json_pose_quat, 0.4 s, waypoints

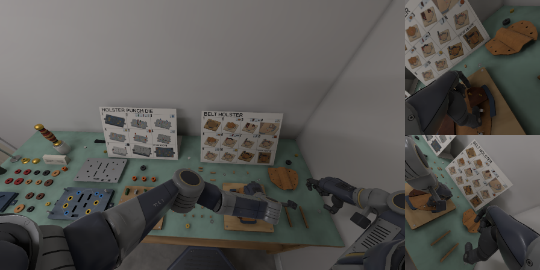R 333 -412 193, 0 0 -100, 91 42 0, 35, tips 15 13 111, 15 81 112, 6 43 74, -10 41 66, -21 39 60. L 386 -230 20, -1 -3 -100, -100 -4 1, 32, tips 15 -15 109, 16 -79 108, 6 -45 63, -10 -43 56, -22 -42 51. Base. Head 3 48. Camera 111 1 768, 67 4 -74, 5 -100 0
{"right": {"position": [0.333, -0.412, 0.193], "rotation": [0.002, -0.538, -0.843, -0.001], "gripper": 0.035, "thumb": [0.015, 0.013, 0.111], "index": [0.015, 0.081, 0.112], "middle": [0.006, 0.043, 0.074], "ring": [-0.010, 0.041, 0.066], "little": [-0.021, 0.039, 0.060]}, "left": {"position": [0.386, -0.230, 0.020], "rotation": [0.015, 0.720, -0.694, 0.009], "gripper": 0.032, "thumb": [0.015, -0.015, 0.109], "index": [0.016, -0.079, 0.108], "middle": [0.006, -0.045, 0.063], "ring": [-0.010, -0.043, 0.056], "little": [-0.022, -0.042, 0.051]}, "base": [0.000, 0.000, 0.000], "head": [0.052, 0.838]}

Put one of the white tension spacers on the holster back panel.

{"right": {"position": [0.333, -0.411, 0.193], "thumb": [0.014, 0.013, 0.110], "index": [0.015, 0.081, 0.111], "little": [-0.021, 0.039, 0.059]}, "left": {"position": [0.386, -0.230, 0.022], "thumb": [0.015, -0.014, 0.108], "index": [0.016, -0.079, 0.109], "middle": [0.006, -0.043, 0.072], "ring": [-0.010, -0.042, 0.060], "little": [-0.021, -0.039, 0.055]}, "head": [0.054, 0.838]}
